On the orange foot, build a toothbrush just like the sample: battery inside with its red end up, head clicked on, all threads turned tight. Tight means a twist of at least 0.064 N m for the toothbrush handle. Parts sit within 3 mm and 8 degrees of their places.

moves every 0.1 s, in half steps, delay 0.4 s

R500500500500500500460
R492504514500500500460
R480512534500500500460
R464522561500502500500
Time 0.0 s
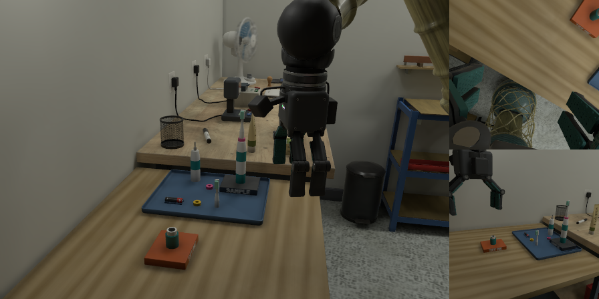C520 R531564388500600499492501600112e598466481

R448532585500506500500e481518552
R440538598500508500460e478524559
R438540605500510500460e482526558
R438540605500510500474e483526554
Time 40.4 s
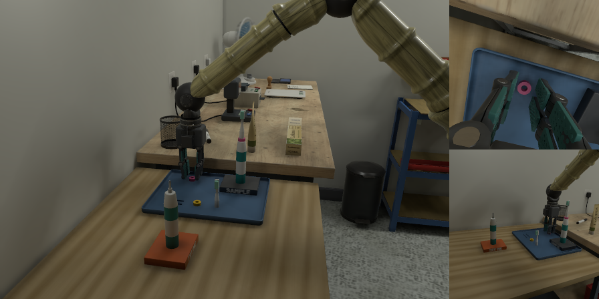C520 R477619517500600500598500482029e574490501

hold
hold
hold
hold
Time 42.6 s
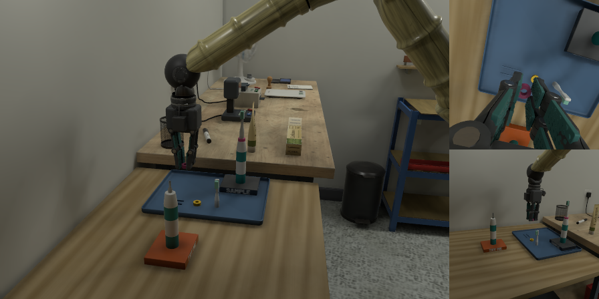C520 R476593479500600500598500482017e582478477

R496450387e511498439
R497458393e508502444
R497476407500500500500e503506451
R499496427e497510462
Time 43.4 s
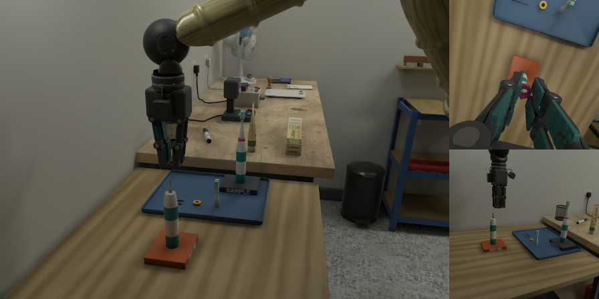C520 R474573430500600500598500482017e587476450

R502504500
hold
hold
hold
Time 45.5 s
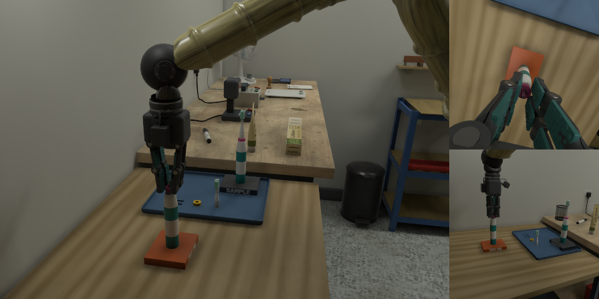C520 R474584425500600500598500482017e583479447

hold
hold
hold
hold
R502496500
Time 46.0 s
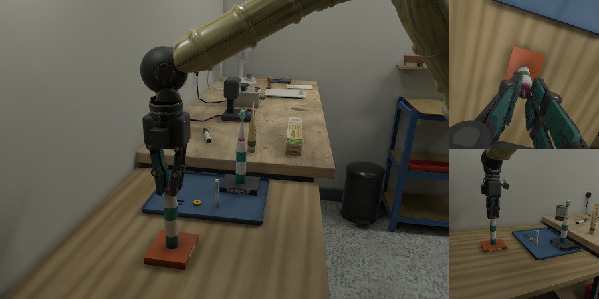C520 R474585425500600500598500482017e583479447

R502478500
R503458506500500500508
R512450530
R523460561
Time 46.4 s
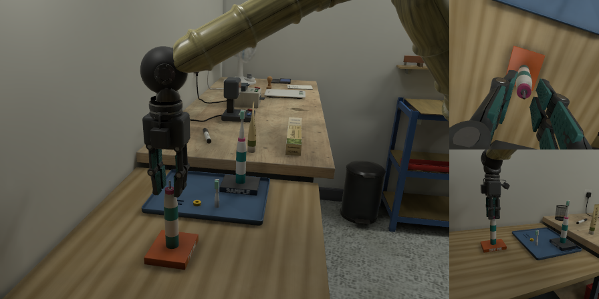C520 R474585425500600500598500482032e583479447

R534490587e529468558
R543520602
R548536607
R547538603
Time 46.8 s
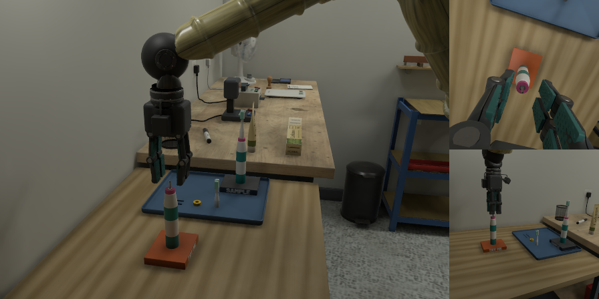C520 R475578428500600500598500482040e586476448

R549540601
R550544599
R547550589e513492559
R539552572e503498550
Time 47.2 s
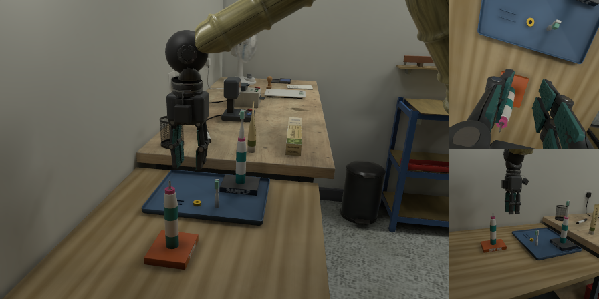C520 R483580449500600500598500482040e592470461

R524548542e492506526
R509538515e487508506
R502524500e489508498
R502510498500500500500e495504497
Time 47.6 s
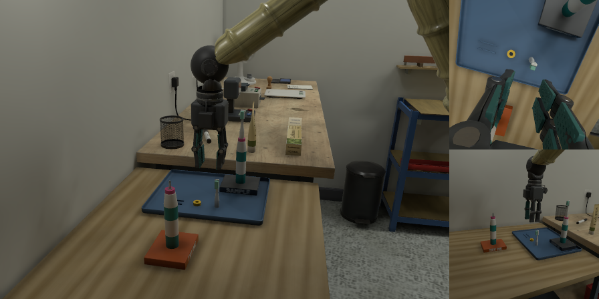C520 R494590470500600500598500482040e596467473

R500500500
hold
hold
hold
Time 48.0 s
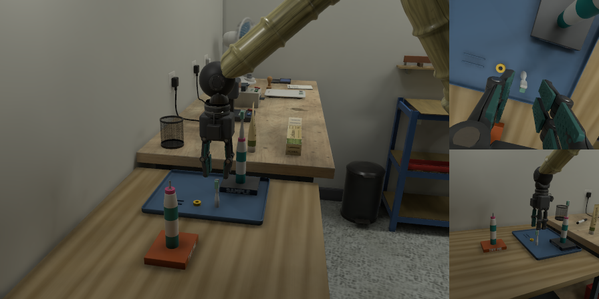C520 R497598476500600500598500482040e594468477

R500518498500498500488
R499538496
R499558496500496500500
R500566498
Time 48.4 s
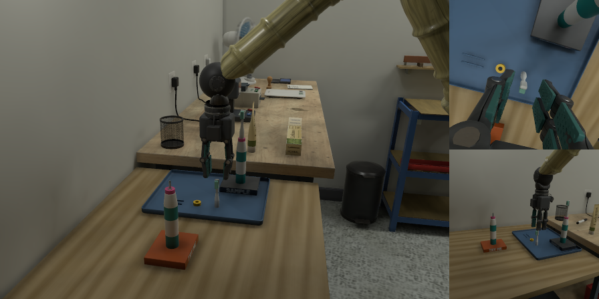C520 R497598476500600500598500481040e594469477

R502562498
R502552500
R502536500
R500524500
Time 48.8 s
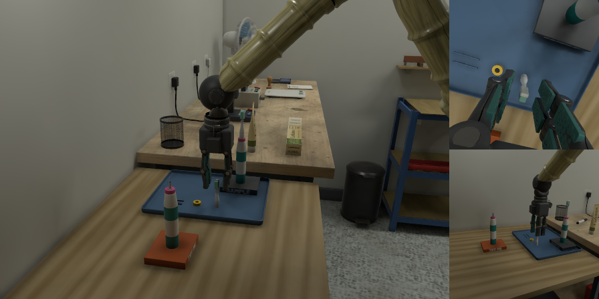C520 R497608476500600500599500484032e590471477

R500512500
hold
hold
R500498498500500500472
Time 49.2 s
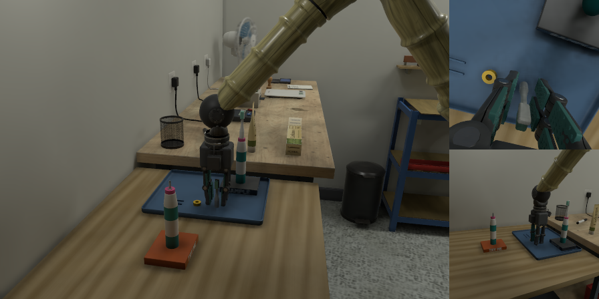C520 R497618476500600500599500484028e584476476

hold
hold
hold
hold
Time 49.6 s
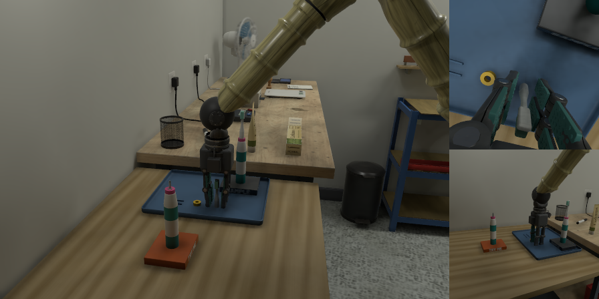C520 R497619476500600500599500484028e583477476

hold
R502476500e512490508
R499452496500496500500e524480510
R489430475498476500500
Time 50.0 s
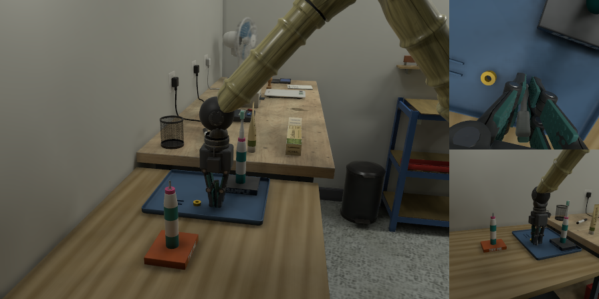C520 R497619476500600500599500484008e583477476

R479422451498458500500
R467420431498446500500
R461424418496442499500
R458428412496442499500e492508514
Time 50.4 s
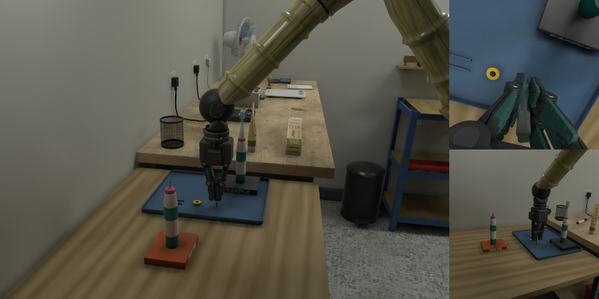C520 R497612475500600500599500487008e586474477

R458430412496442499500e485512509
R460430412496442499500e480516502
R459428410496442499500e475520496
R460432412498444498500e470524489
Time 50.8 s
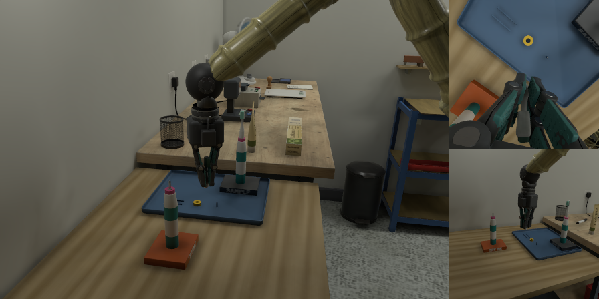C520 R489595459501600498596500528007e589472479

R461442418498448498500
R467460429498456498500
R474482444498466498500
R484506468498480500500
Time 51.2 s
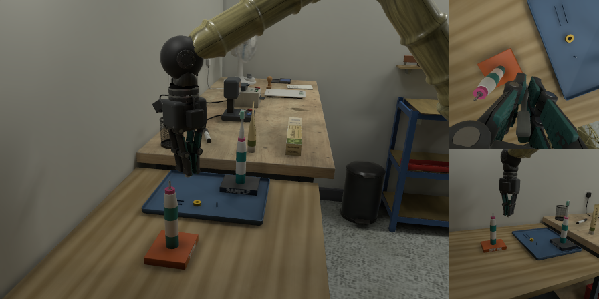C520 R480579440503600496575500566007e585475479

R494522489498490500500
R502518498
R502508500
hold
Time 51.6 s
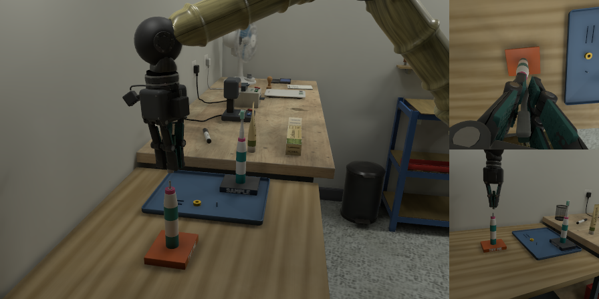C520 R474572426505600497552500586007e578481475

hold
hold
R500506502
R500510502
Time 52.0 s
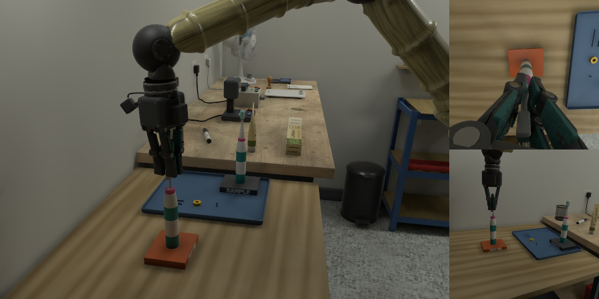C520 R474575425505600496550501587007e576482474

R500512502
R498510502
R498512500
R500512498
hold
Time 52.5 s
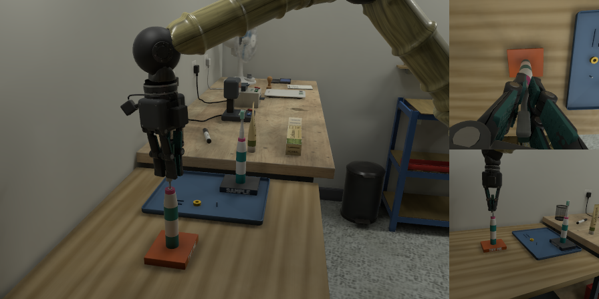C520 R474577425505600496550501587007e576483474

hold
R498504500
hold
hold
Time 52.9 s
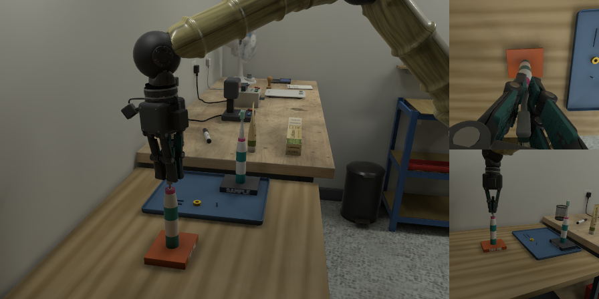C520 R474578426506600496550500587007e576483474

R498508500
R498514500
R498520500
R498526500
R498532498
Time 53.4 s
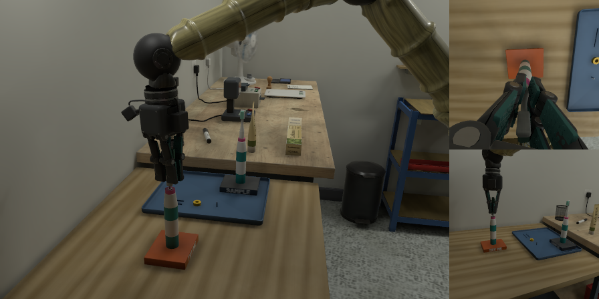C520 R474579426506600496550500587007e575483474

R498538498
R500540500
R498546500
hold
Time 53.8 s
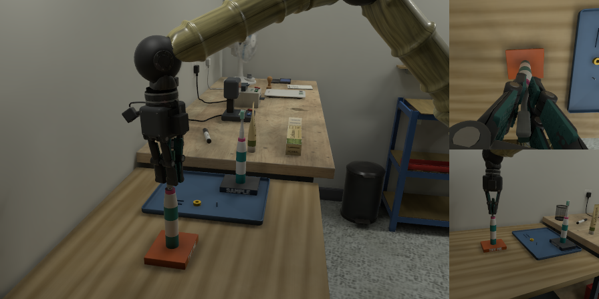C520 R474580426505600496550501587007e575484474

hold
R498534498
R498524498e493506507
R498514500
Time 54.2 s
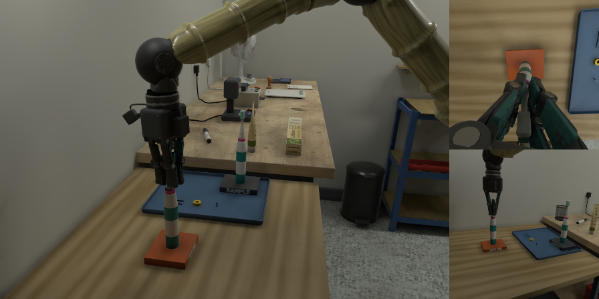C520 R474581426505600496550501587007e575484474

R498506500
R500504498
R500502498
hold
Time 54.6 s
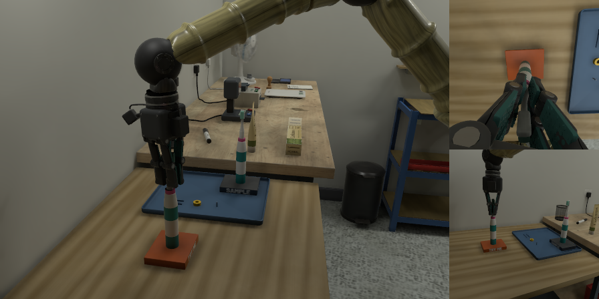C520 R474581426505600497550500587007e575484474

hold
R500512500
R500522500
R498534500
R498544498
R498554498
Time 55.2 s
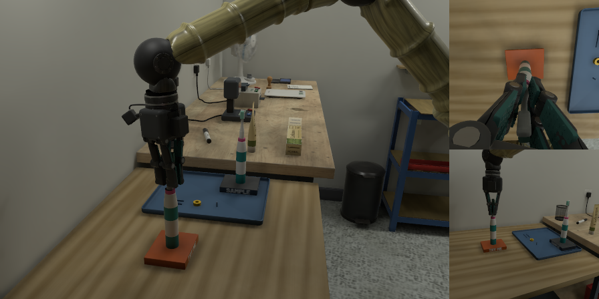C520 R474581426506600496550500587007e575484475

R498562500
R498564500
R498562500
R498548500
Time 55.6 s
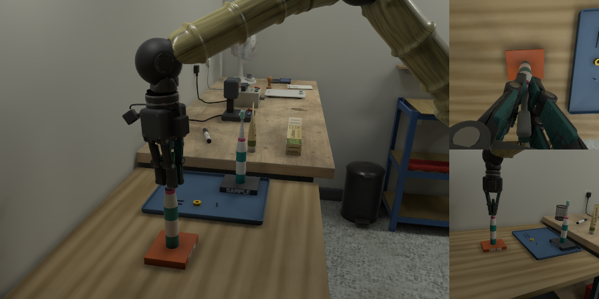C520 R474581426505600496550501587007e574484474

R498530500
R498518500
R500506500
R500504500
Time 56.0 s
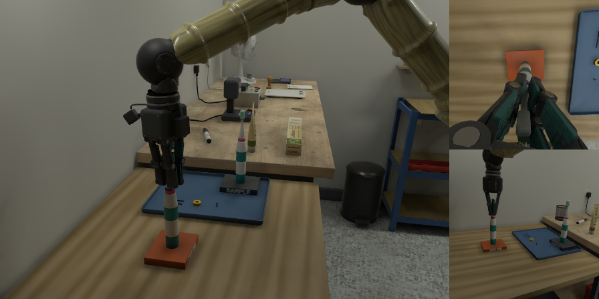C520 R474581426504600496550501587007e575484474

R500502500
hold
hold
R500498498
